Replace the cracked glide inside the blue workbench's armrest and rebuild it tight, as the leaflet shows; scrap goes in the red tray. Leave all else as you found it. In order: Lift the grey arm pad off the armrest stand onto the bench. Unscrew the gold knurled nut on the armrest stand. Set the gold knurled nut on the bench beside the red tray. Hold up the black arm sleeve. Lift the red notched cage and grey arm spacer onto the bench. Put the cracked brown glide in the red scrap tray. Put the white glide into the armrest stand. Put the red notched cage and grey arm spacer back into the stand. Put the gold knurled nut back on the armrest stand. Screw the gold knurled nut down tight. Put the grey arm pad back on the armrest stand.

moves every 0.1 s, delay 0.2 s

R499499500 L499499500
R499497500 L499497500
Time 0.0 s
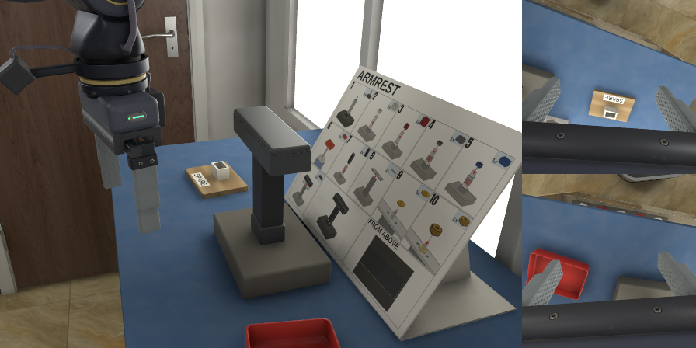C525 R460564366500600500446500584110e401487318 L432549457500600500446500584110e354487457

R499491500e500491500 L499491500e500491500
R498482500e500482500 L498482500e500482500
R498475500e500477500 L498475500e500476500
R499472500e500477500 L498472500e500477500
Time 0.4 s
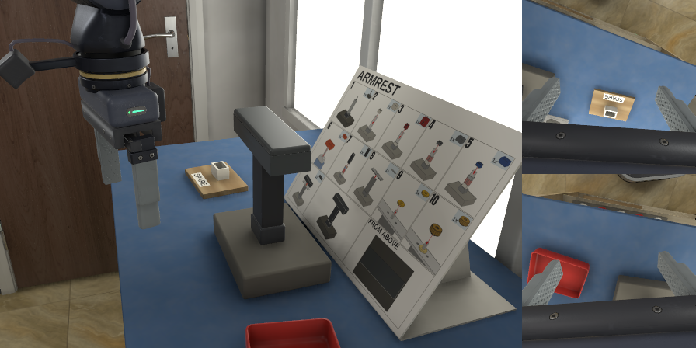C525 R460561366500600500446500584110e401487318 L432547457500600500446500584110e354486457

R499472500e500478500 L499472500e500478500
R499476500e500478500 L499476500e501478500
R499479500e500478500 L499479500e501478500
R499479500e501477501 L499479500e501478500
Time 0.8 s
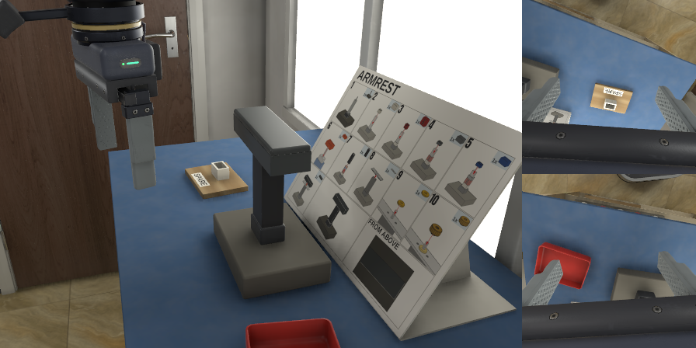C525 R460550366500600500446500584110e400477318 L432536457500600500446500584110e354477457

R499483500e501478501 L499483500e501478500
R499490500e501485501 L499491500e500485501
hold
R498500499
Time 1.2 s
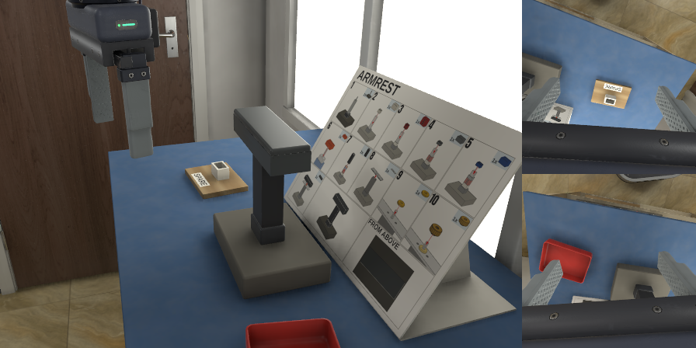C525 R460543366500600500446500584110e401468318 L432528457500600500446500584110e354468457

hold
hold
hold
B501498492
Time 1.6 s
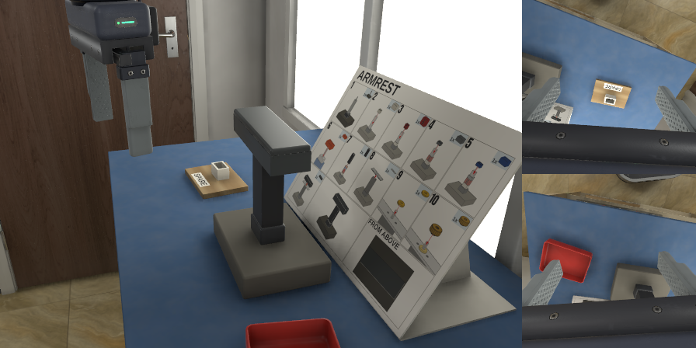C525 R460543366500600500446500584110e401467318 L432529457500600500446500584110e354466457

B503493477
B506487458
B508482444
B509480436
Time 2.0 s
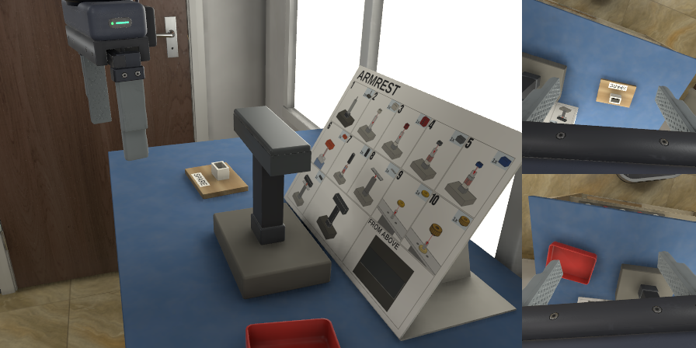C525 R460543361500600500449500586110e400467316 L436528453500600500449500586110e357466456

B508480437
B507484446
B505488461
B503494480
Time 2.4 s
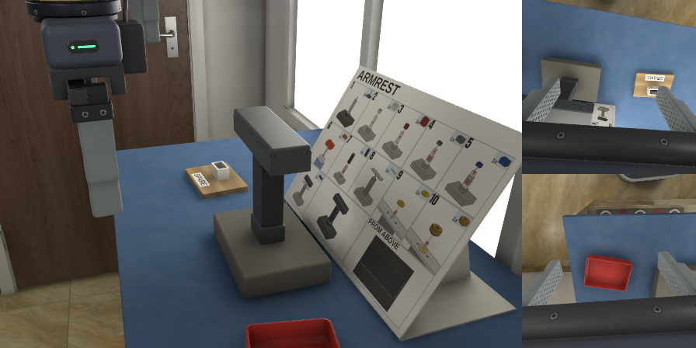C525 R463543336500600500465500594110e395467304 L455529431500600500465500594110e376466449

hold
hold
hold
hold
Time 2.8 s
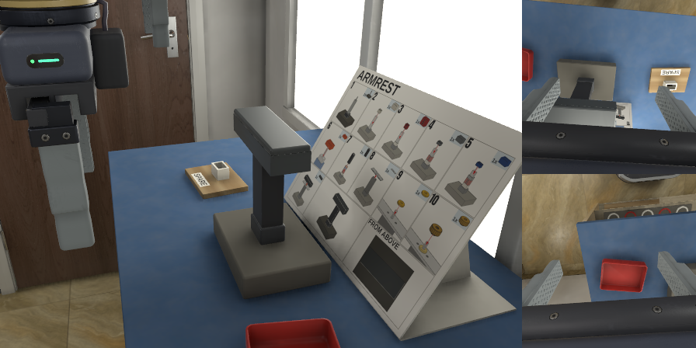C525 R462543329500600500470500595110e392467299 L459528424500600500470500595110e384466445

hold
hold
hold
R499499500500513500460 L502501500500504500466
R499499500500527500460 L506503499500509500500
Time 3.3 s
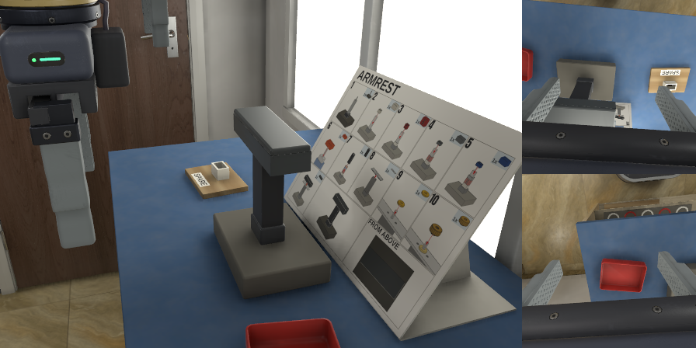C525 R462543329500600500470500595110e392467299 L459528424500600500470500595110e384466445

R499500500500534500460 L511505498500514500500
R499500501500534500460 L515506498500517500500
R498499501500534500460 L516508498500519500500
R498499500500534500470 L517508498500520499500
